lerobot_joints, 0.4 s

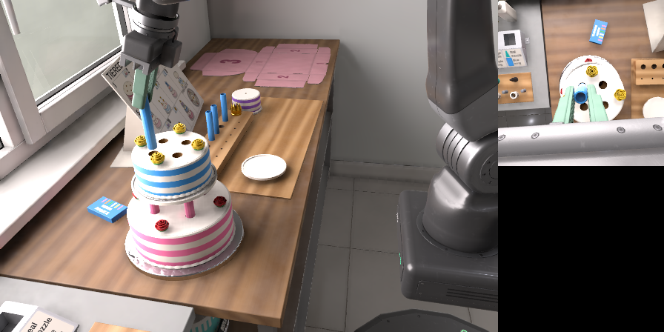R joints -20 27 68 -7 67 21, 635 118 328, 34 1 -94, 1 -100 0, 17. Torso joints 404. Base. Camera 282 734 612, 23 -81 -53, -97 -24 -6
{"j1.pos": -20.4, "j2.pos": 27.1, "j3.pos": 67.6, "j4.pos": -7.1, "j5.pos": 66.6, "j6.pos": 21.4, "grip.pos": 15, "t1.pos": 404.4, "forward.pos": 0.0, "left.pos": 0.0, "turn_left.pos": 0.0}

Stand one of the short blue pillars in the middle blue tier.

{"j1.pos": -20.4, "j2.pos": 28.0, "j3.pos": 71.5, "j4.pos": -7.4, "j5.pos": 61.8, "j6.pos": 22.1, "grip.pos": 10, "t1.pos": 404.4, "forward.pos": 0.0, "left.pos": 0.0, "turn_left.pos": 0.0}
